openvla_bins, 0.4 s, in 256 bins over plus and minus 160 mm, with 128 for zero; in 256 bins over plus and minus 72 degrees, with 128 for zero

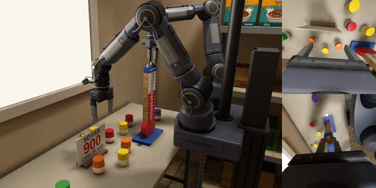R 61 -173 1209, -1 95 30, 77 20 -61, 25. L -175 92 1052, -1 96 30, 46 -26 85, 107. Base. Camera 626, 1 -95 -30

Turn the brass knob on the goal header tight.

128 128 128 128 126 127 83 128 128 128 128 128 128 248 128 128 128
